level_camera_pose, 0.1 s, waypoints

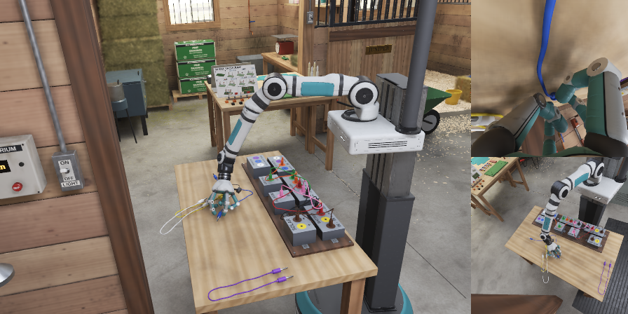R -114 898 1342, -14 79 -60, -18 -61 -77, 49, tips 0 28 99, 26 -9 108, 20 28 147, -20 28 146, -26 -8 109. Base. Camera 891, -2 42 91, 100 5 0
R472725585486579440482439423049t500500500i500500500m500500500r500500500l500500500 B500500500

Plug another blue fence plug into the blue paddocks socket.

R472724586487579440483438423042t500500501m497496501r503496501 B500499500
